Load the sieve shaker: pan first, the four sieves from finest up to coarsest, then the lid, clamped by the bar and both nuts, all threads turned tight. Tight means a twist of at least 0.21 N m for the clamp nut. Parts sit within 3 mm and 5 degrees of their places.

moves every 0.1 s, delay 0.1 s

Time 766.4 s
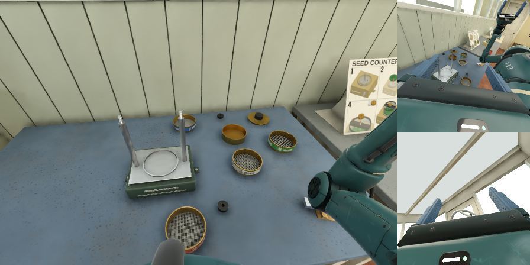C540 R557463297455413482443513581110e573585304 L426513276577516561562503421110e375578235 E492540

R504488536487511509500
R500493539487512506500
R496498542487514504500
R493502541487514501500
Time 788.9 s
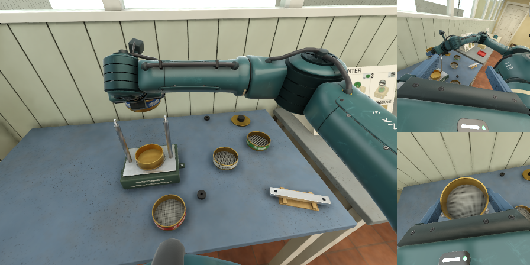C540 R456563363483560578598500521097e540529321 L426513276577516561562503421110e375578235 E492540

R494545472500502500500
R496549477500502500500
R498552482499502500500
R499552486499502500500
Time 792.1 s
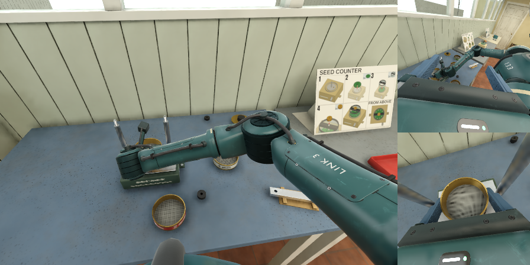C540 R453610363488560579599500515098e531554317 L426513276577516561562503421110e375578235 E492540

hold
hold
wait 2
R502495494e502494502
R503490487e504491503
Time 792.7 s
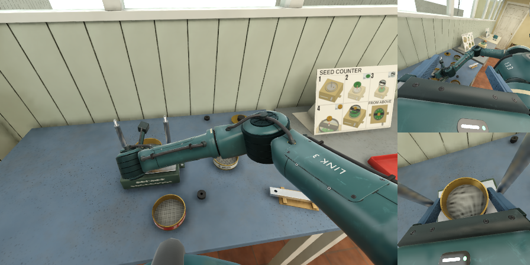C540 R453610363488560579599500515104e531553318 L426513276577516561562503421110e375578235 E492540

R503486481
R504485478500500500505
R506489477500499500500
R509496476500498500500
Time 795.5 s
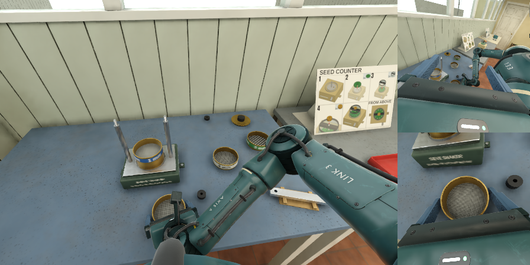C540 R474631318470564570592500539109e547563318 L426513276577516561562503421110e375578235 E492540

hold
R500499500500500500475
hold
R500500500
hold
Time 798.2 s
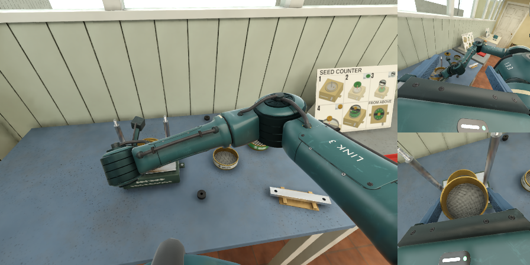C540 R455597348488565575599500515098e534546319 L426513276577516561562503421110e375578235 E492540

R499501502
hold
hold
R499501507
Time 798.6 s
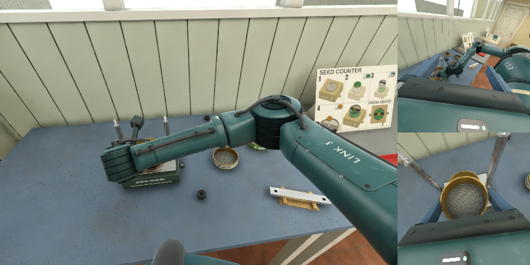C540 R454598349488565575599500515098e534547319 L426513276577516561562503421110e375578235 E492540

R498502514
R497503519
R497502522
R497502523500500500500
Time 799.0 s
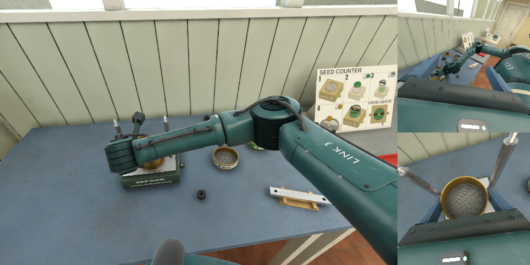C540 R453599358488565575599500515098e534547319 L426513276577516561562503421110e375578235 E492540

R497503520
R498505513
R500506505
R500507501
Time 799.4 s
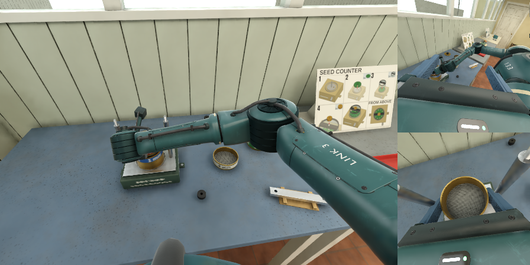C540 R453601363488565575599500515098e533548319 L426513276577516561562503421110e375578235 E492540

R500506500
R500504500
hold
hold
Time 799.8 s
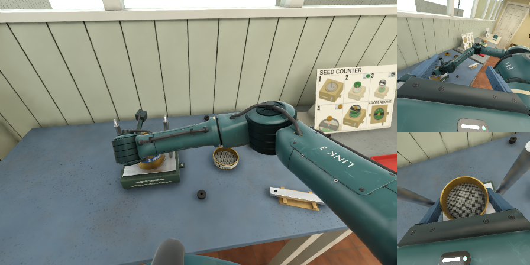C540 R453603363488565575599500515098e532549319 L426513276577516561562503421110e375578235 E492540

R500500500500500500510
R500500500500500500506
hold
hold
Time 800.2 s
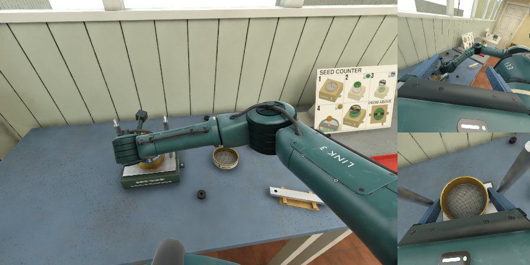C540 R453603363488565575599500515104e532549319 L426513276577516561562503421110e375578235 E492540

hold
hold
R501496494
R502491489e502491502
R503485484
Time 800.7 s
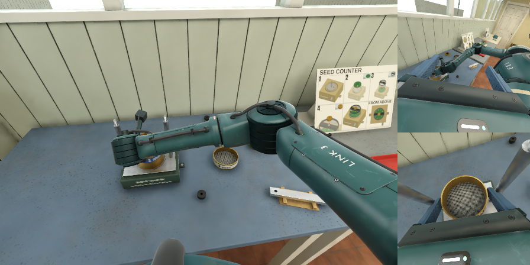C540 R453601361488565575599500515104e533547319 L426513276577516561562503421110e374578235 E492540

R504483480499500500505
R508483482
R513485486
R526488492
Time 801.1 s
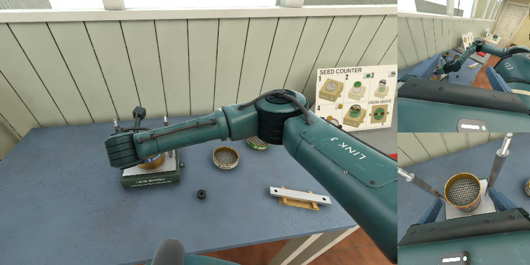C540 R457593353488566575599501515109e537543321 L426513276577516561562503421110e374578235 E492540

R538491496500501499500
R546496501
R550503504
R551511507
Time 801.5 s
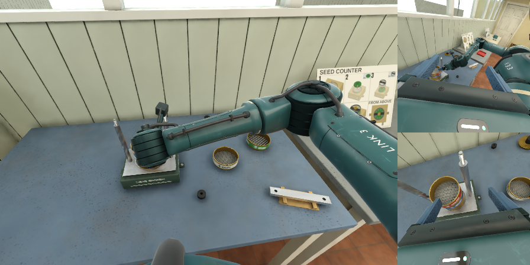C540 R478592353489565575599500515109e555541323 L426513276577516561562503421110e374578235 E492540

R548516508
R546520509
R545524509501501500500
R543527510
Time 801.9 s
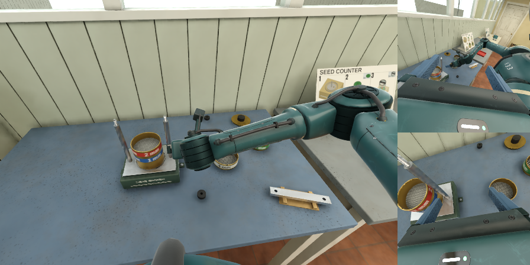C540 R496600357489565575599500514109e574544320 L426513276577516561562503421110e374578235 E492540

R542529510
R541530510
R538530508e529507486
R535527507
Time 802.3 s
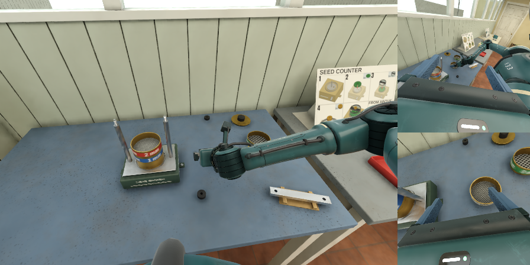C540 R514613361489564576599500514109e589548314 L426513276577516561562503421110e374578235 E492540

R531523507
R523516505
R515509502
R507503501
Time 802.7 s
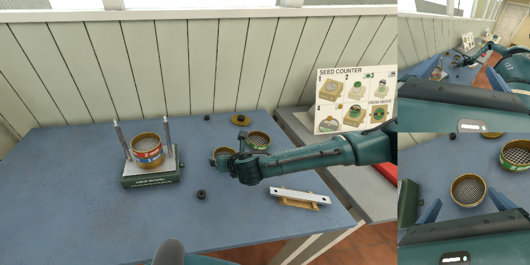C540 R524620363489564576599500514109e596550309 L426513276577516561562503421110e374578235 E492540

hold
hold
R500504504
R500507508
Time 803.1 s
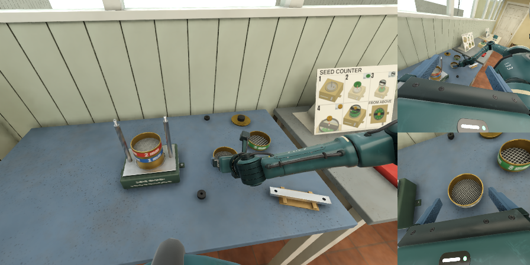C540 R525621364490564576599500514109e596550309 L426513276577516561562503421110e374578235 E492540

R500511512
R500514514500500501500
R499516515
R499514514
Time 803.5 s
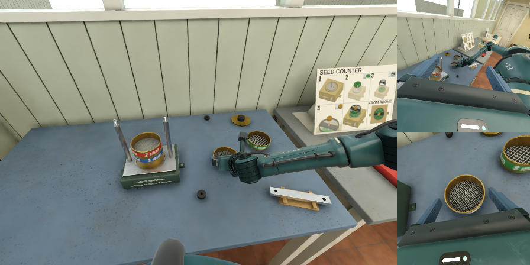C540 R525627370489564576599500514109e593553310 L426513276577516561562503421110e374578235 E492540

R499511510
R499508507
hold
hold
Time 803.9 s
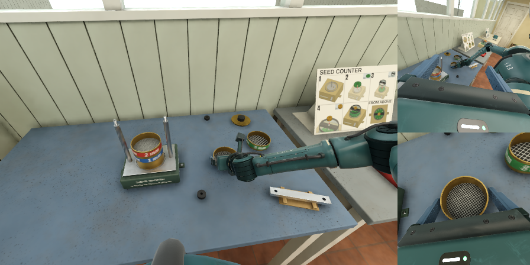C540 R524631373489564576599500514109e591555311 L426513276577516561562503421110e374578235 E492540

R500500500
hold
R500500500500500500475
hold
hold
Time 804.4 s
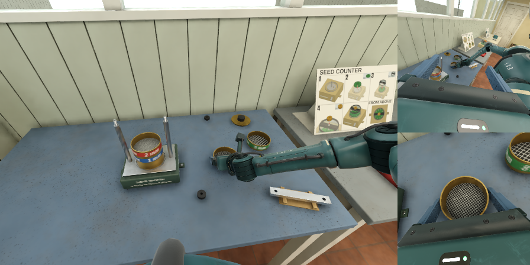C540 R524631373489564576599500514099e591555311 L426513276577516561562503421110e374578235 E492540

hold
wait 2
R500493500
R499486499
R493478495
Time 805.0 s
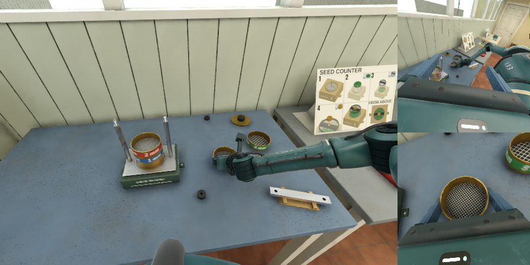C540 R524628373489564576599500514099e592554311 L426513276577516561562503421110e374578235 E492540

R486473489
R478469482e492485507
R471468478
R467468476
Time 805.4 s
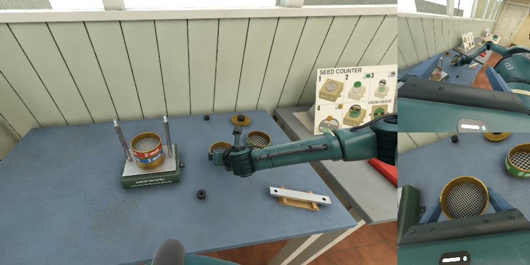C540 R517617367489564576599500514099e589548314 L426513276577516561562503421110e375578235 E492540

R465469475
R463469476
R462470477
R460472478
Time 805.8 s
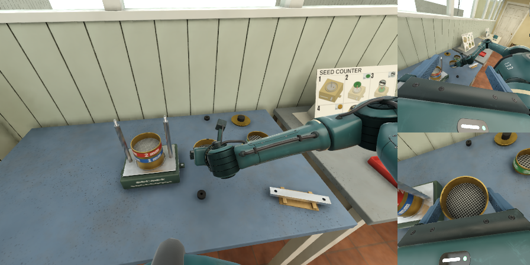C540 R501603356489564576599501514099e577545319 L426513276577516561562503421110e375578235 E492540

R458473480
R456475483500499500500e454489508
R454478487e454488506
R451484493
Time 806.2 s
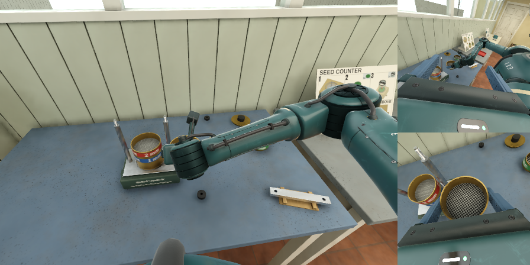C540 R482591348489565576599501514099e558540323 L426513276577516561562503421110e374578235 E492540

R449490498
R454498504
R461505509500499500500
R473507510
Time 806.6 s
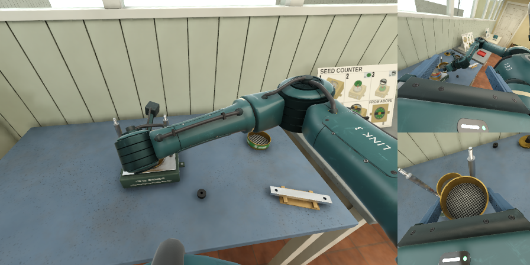C540 R462587348489565575599500514099e539540321 L426512276577516561562503421110e374577235 E492540

R484506507
R493504504
hold
hold
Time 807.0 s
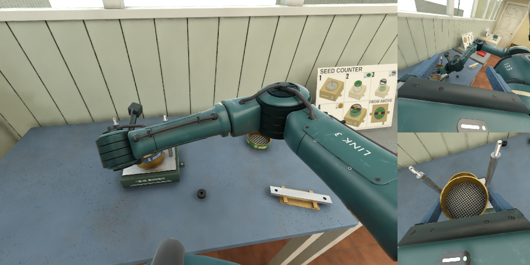C540 R455590350488565575599500515099e535541320 L426512276577516561562503421110e374577235 E492540

hold
R500500500
R500500501
R499501507
R497502513
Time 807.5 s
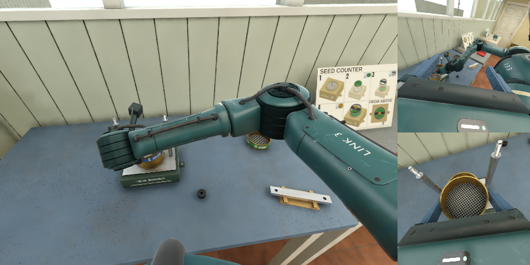C540 R455590351488565575599500515099e535541320 L426512276577516561562503421110e374577235 E492540

R496503518
R496503521
R496503521
R496503519500500500500
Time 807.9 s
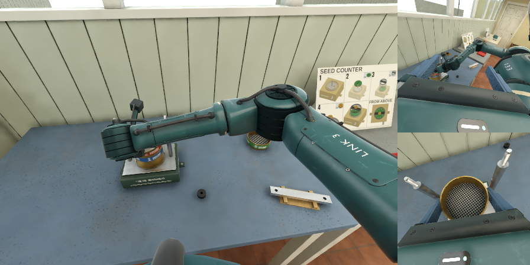C540 R454591359489565575599500515099e534542320 L426512276577516561562503421110e374577235 E492540

R498504511
R499506504
R500507500
R500506499
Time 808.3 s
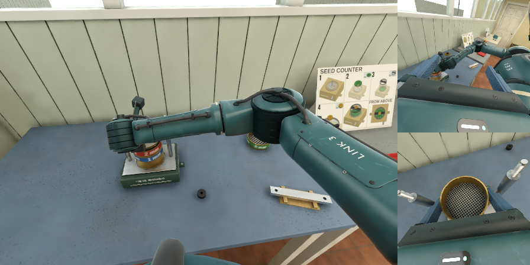C540 R453594363488565575599500515099e533544319 L426512276577516561562503421110e374577235 E492540

hold
R500501500
hold
hold
R500501500499500500510
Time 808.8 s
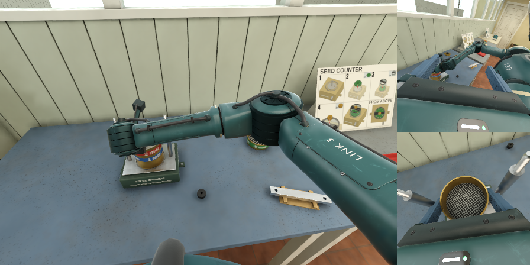C540 R453595363488565575599501515099e533544319 L426512276577516561562503421110e374577235 E492540

R500501500499500500506
hold
hold
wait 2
R501495495
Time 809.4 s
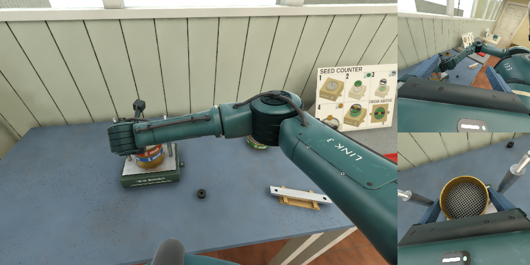C540 R453595363488566575599501515105e533544319 L426512276577516561562503421110e374577235 E492540

R502489488
R503484482
R505481478500500500505
R512481478501501500500
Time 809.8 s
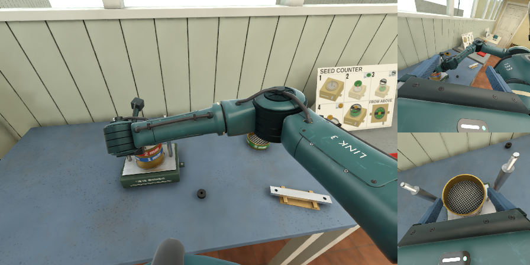C540 R454588356488566575599501515106e535541320 L426512276577516561562503421110e374577235 E492540

R521484480501502500500
R535490484501503500500
R547496490501504500500
R553503497501504500500
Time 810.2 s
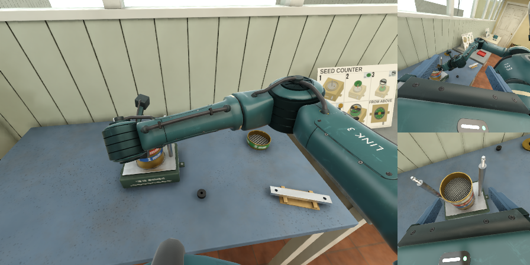C540 R465584349490564576599501512110e546538322 L426512276577516561562503421110e374577235 E492540

R555507502501504500500
R555511507500504500500
R553514511500504500500e547500495
R551517514501505500500
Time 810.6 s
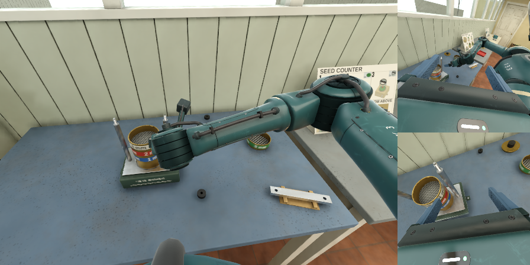C540 R492588351494563577600501506110e567538322 L426512276577516561562503421110e374577235 E492540

R550518516501504500500
R548519518501504500500
R547519520501504500500
R546520522501503500500
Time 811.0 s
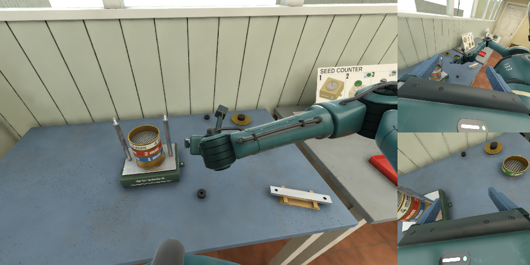C540 R513596359499562579600501500110e586541316 L426512276577516561562503421110e374577235 E492540

R545521524501503500500
R544522524501504500500
R543522525501504500500
R543522526501503499500
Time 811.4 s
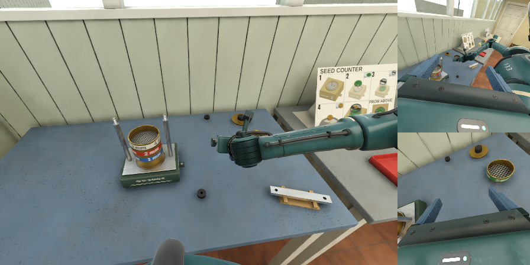C540 R533605370503560580600501495110e599544308 L426512276577516561562503421110e374577235 E492540

R542521527501503499500e516502488
R543522527500503500500e512502490
R541520527500503500500
R538518524501503500500
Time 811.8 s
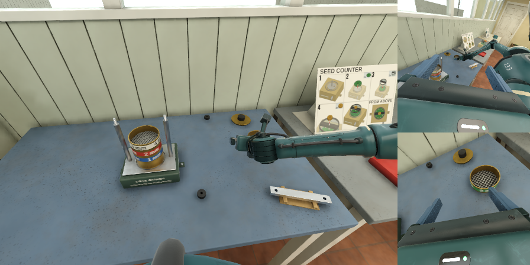C540 R552615382507560580600501490110e604546304 L426512276577516561562503421110e374577235 E492540

R533515521501502500500
R524510515
R515506509500501499500
R507503504
